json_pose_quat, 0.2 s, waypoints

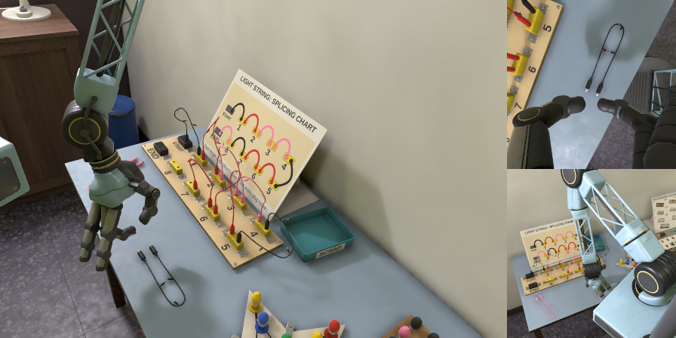R 392 -63 89, 9 -28 -96, -99 4 -10, 18, tips 0 -22 158, 30 124 157, 0 20 160, -30 124 157. Base. Camera -15 -559 751, 70 36 -61, 52 -85 9
{"arm": {"position": [0.392, -0.063, 0.089], "rotation": [0.065, 0.681, -0.717, 0.134], "gripper": 0.018, "thumb": [0.000, -0.022, 0.158], "index": [0.030, 0.124, 0.157], "middle": [0.000, 0.020, 0.160], "ring": [-0.030, 0.124, 0.157]}, "base": [0.000, 0.000, 0.000]}

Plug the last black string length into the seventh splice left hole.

{"arm": {"position": [0.394, -0.088, 0.080], "rotation": [0.044, 0.659, -0.751, 0.029], "index": [0.030, 0.125, 0.157]}}
